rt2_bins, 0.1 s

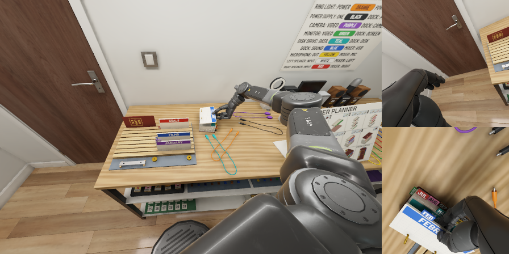R 533 -480 75, 46 81 -36, -25 -27 -93, 0, tips 16 39 124, 24 53 126, 7 54 125, -10 43 56, -22 41 51. L 272 340 477, 0 0 -100, -100 0 0, 96, tips 15 12 123, 21 -106 124, 4 -106 125, -13 -107 122, -28 -104 102. Base. Head -30 44. Camera 76 -41 581, 61 -36 -71, -50 -87 1

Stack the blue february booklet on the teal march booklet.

0 128 128 128 128 128 128 255 128 124 129 129 130 129 128 130 129 128 128 128 128 128 128 128 128 128 128 128 128 0 128 128 128 128 128 128 128 128 128 128 128 128 128 128 128 128 128 128 128 128
